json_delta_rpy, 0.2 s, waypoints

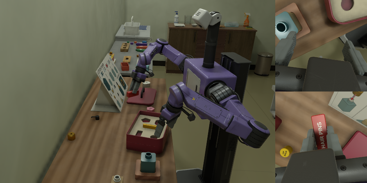R 437 -188 929, 35 16 -92, 41 -91 0, 24. L 386 335 961, 18 -23 -96, -77 -63 1, 94. Base. Camera 724 1369 1617, -18 -90 -40, -98 19 3

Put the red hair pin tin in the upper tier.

{"right": {"position": {"x": 7.2, "y": 80.2, "z": -0.1}, "rotation": {"roll": 0.3, "pitch": -0.4, "yaw": 8.5}, "grip": 0.17}, "left": {"position": {"x": 0.0, "y": 0.1, "z": -0.1}, "rotation": {"roll": -0.1, "pitch": 0.0, "yaw": 0.0}}, "base": {"forward": 0.1, "left": 0.0, "turn_left": 0.0}}
